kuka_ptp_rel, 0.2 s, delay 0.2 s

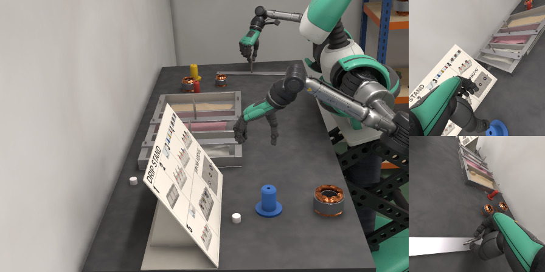R joints 102 112 -83 85 126 -85 -75, 340 -588 74, 1 0 -100, 66 75 0, 6, tips 15 32 124, 15 62 125, 6 44 75, -10 40 66, -21 39 60. L joints 128 103 -82 111 107 -84 -14, 419 431 198, 0 0 -100, -90 44 -1, 71, tips 15 -4 125, 21 -90 126, 4 -90 126, -13 -90 122, -27 -92 108. Torso joints 148. Base. Camera 539 1632 845, 2 -89 -46, -100 1 -7

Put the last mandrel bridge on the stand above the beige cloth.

R: GRIP(0.0)
R: SET_thumb({thumb_x 0.6, thumb_y 2.0, thumb_z 0.1})
R: SET_index({index_x 0.9, index_y -1.4, index_z 0.1})
R: SET_middle({middle_x 0.0, middle_y 0.0, middle_z -0.9})
R: SET_little({little_x -0.1, little_y -0.4, little_z 0.0})
L: GRIP(70.5)
